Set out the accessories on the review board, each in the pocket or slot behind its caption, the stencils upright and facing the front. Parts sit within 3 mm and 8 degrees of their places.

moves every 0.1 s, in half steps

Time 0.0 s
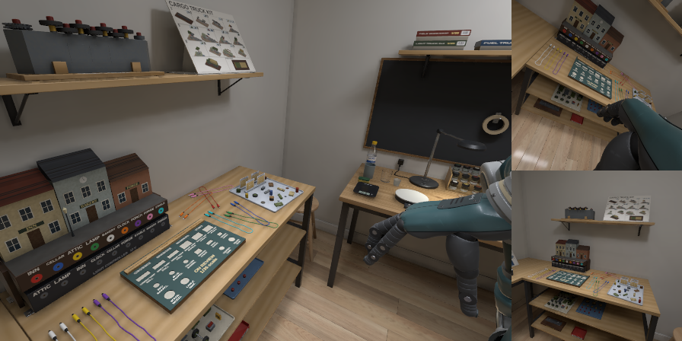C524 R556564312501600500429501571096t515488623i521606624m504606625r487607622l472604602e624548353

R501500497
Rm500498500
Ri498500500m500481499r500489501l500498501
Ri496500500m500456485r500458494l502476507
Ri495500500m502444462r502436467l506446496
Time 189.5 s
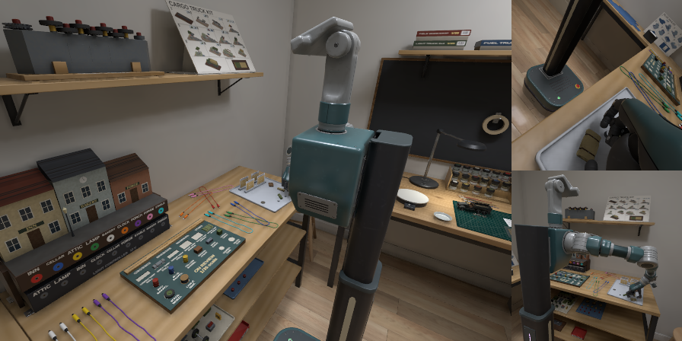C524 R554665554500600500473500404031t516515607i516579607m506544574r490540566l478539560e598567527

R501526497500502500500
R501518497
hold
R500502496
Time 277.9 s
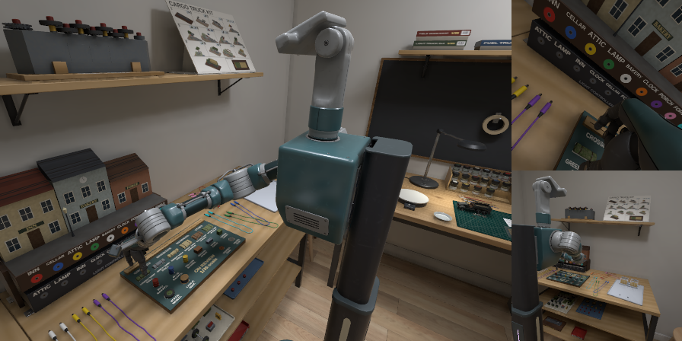C524 R411650401501600500417501555047t515508627i517588628m505553607r490540566l478539559e491598448

Rt501473497i505522497m499554531
Rt500485497i505513497m502539509
Rm502519500
hold
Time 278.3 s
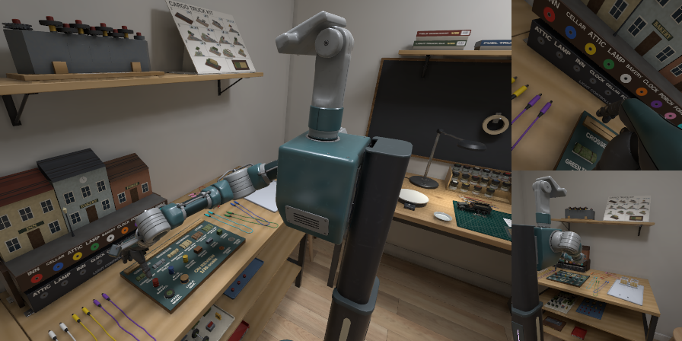C524 R411650401501600500417501555096t515488623i523606624m506604625r490540566l478539559e491598448

R502498499
R503490501
R505480507t500507501i500497501m500497500e495484517
R517476528t500513501i500492501m500491500e502484540
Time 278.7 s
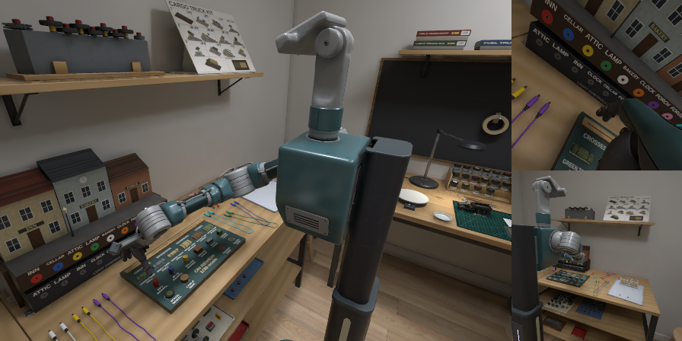C524 R411648402501600500417501556096t515491624i523604625m506604625r490540566l478539559e490597450

R530480553t500516501i500489501m500488500e515494563
R542486580500502500500t500513500i500488500m500488500e528496588
R552492594t500513500i500489500m500488500e539494601
R555494601500502500500t500514500i500489500m500488500e549494603
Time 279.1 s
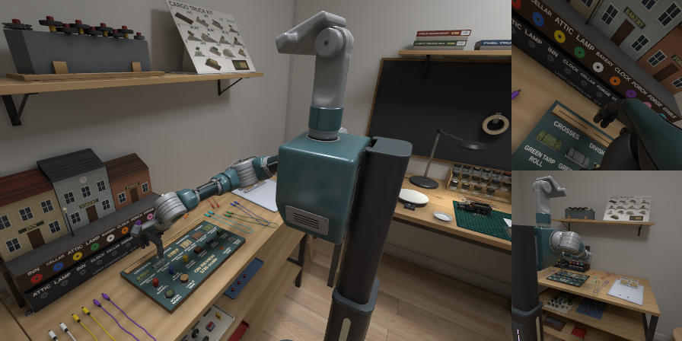C524 R420645418500600500417500556065t515509624i523589625m506589625r490540566l478539559e495596465

R557494603t500516500i500488500m500488500e558498598
R557494603500502500500t500513500i500489500m500488500e564496593
R557494603t500510500i500489500m500488500e569494588
R555496603499502498500t500508500i500488500m500488500e573490582
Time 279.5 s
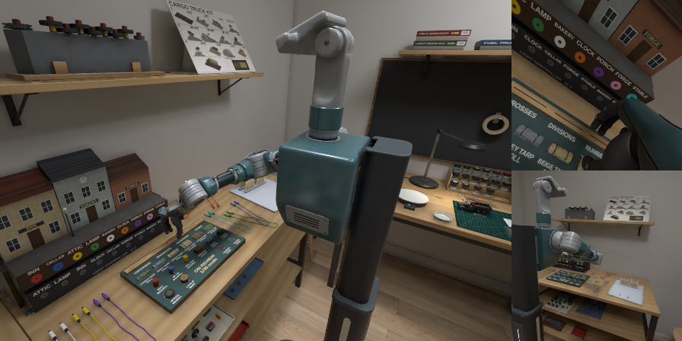C524 R431644439500600500418500557036t515524624i523575626m506574625r490540566l478539559e508595485

R555496601499504498500t500509500i500488500m500488500e577488576
R555494601t500508500i500487500m500489500e579484571
R555494601t500502499i500498499m500498499r500500499e584480567
R555494601502502499500t500499500i500498500m500499500r500499500e587476562
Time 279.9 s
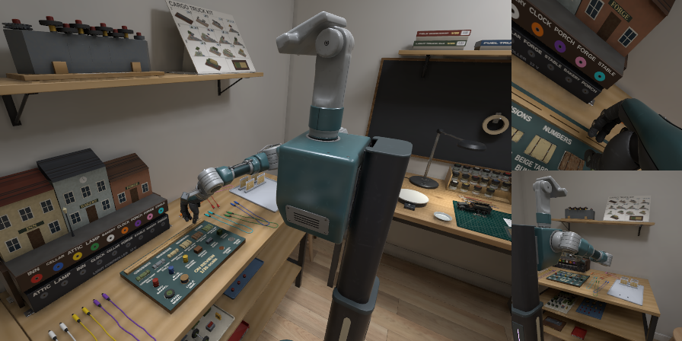C524 R442643460500600500419500558018t515531624i523564625m506564625r490540566l478539559e525592499

R555494601t500499500i500499500m500499500r500499500e591474556
R555494601500502500500t500505499i500495499m500496499r500500499l500501499e593474549
R555494601500502500500t500501500i500498500m500498500r500501500l501500500e594472542
R555494601t500501500i500499500e592466536
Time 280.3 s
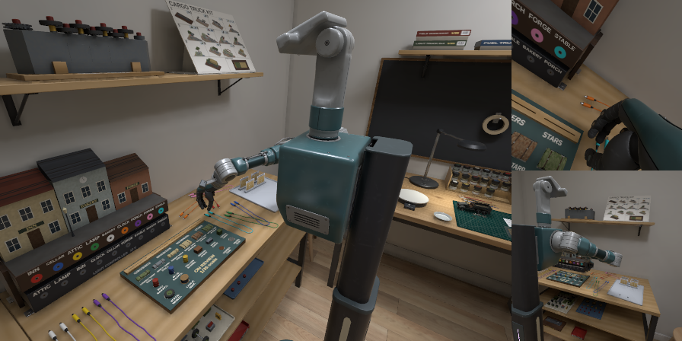C524 R453643481500600500420500560014t515533624i523562625m506562625r490540566l479539559e543587509

R555494601500502500500t500503499i500498500m500499500r500500499l501500499
R555494601500504500500t500499500i501500500m500500501r500500501l500500501
R555494601t500504499i500498499m500498499r500500499l500500499
R556496601t500499501i500500501m500499500r500500501l500500501
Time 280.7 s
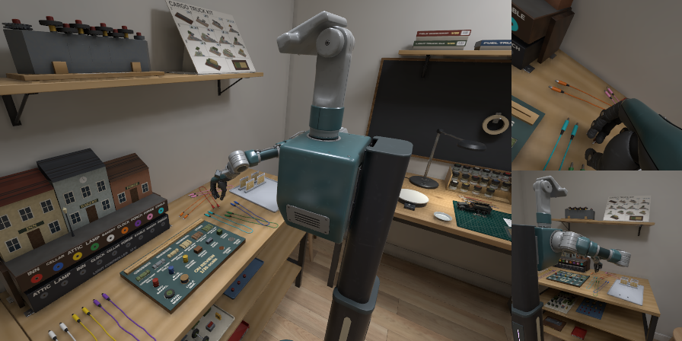C524 R464642502500600500421500561012t515534623i524560625m506561625r490540566l479539559e561580514

R555494603500502500500t500501500i500499500r500500499
R555494601t501504499i499497499m500497499r500500497l500501498e570464504
R555494601500504500500t500499501i500501500m500500501r500500501l500500501e560464501
R556494601t500498501r500500501l500500501
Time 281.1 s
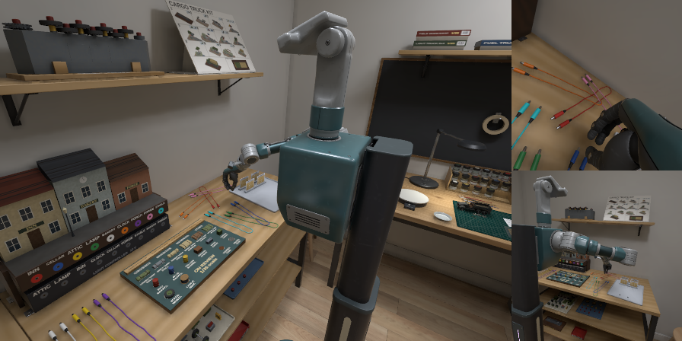C524 R475641523500600500422500562010t515535624i523560625m506560625r490540565l479539559e575573514

R555492601503502501500i501502501m500502501
R555492601503502501500
R554494600
R554494600500502500500
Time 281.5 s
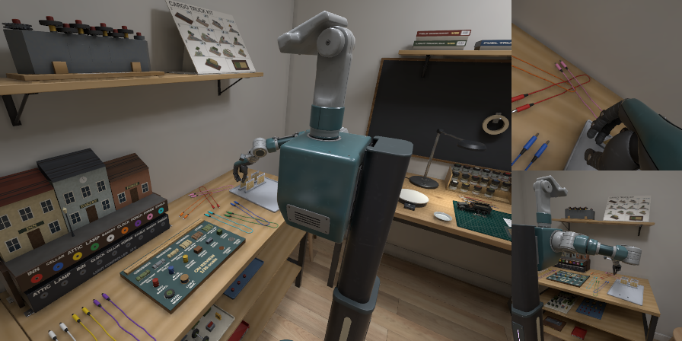C524 R487640544500600500422500563013t515533625i524561626m506561625r490540566l479539560e585569513

R552494596500502500500
R549494586
R542500572500502500500
R529512549
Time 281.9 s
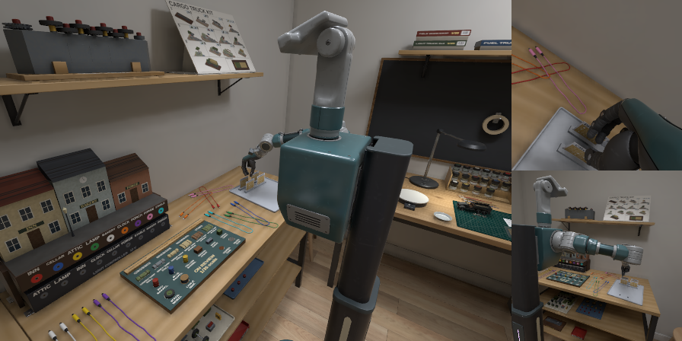C524 R496640561500600500423500564013t515533625i524561626m506561625r490540566l479539560e588567513

R517524528
R506526511
R503518503
R500508496
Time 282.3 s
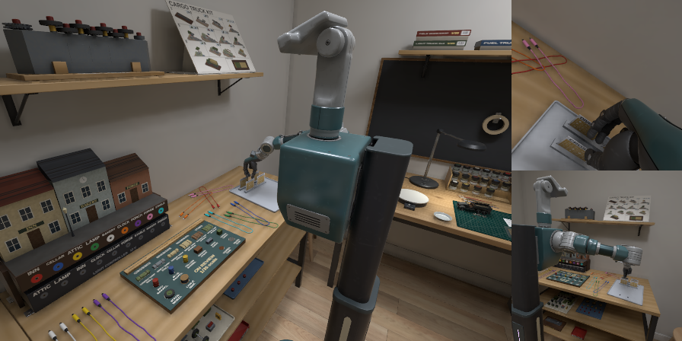C524 R497645564500600500423500564013t515533625i524561626m506561625r490540566l479539560e587568513

hold
hold
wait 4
R499498496
R498496494
